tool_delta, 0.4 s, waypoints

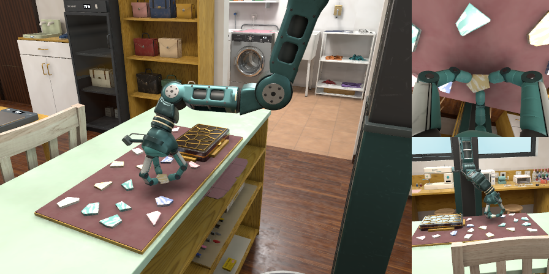R -126 473 786, 0 100 0, 59 0 81, 35, tips 0 -26 136, 22 13 136, -22 13 136. Base. Camera 506, 0 40 92, 100 0 0

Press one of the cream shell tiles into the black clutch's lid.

R519576464500512445485t500502499i498499499m502499499 B500500500
